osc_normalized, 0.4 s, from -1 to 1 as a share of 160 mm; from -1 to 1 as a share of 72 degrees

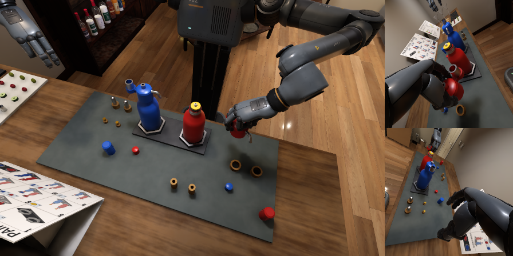R 532 -430 307, 0 0 -100, 51 86 0, 68, tips 17 4 123, 27 89 125, 6 89 124, -13 40 67. L 524 216 202, 0 0 -100, -32 95 0, 44, tips 17 -16 123, 26 -76 125, 6 -77 125, -14 -43 57. Base. Camera 910 147 704, -54 -13 -83, -28 96 4

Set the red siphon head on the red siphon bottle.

[0.000, 0.000, 0.000, 0.000, 0.000, 0.000, -0.41, 0.000, 0.000, 0.000, 0.000, 0.000, 0.000, 0.000, 0.000, 0.000, 0.000, 0.000, 0.000, 0.126, -0.098, 0.356, 0.004, 0.004, 0.350, 0.39, 0.000, 0.000, 0.000, 0.000, 0.000, 0.000, 0.000, 0.000, 0.000, 0.000, 0.000, 0.000, 0.000, 0.000, 0.000]
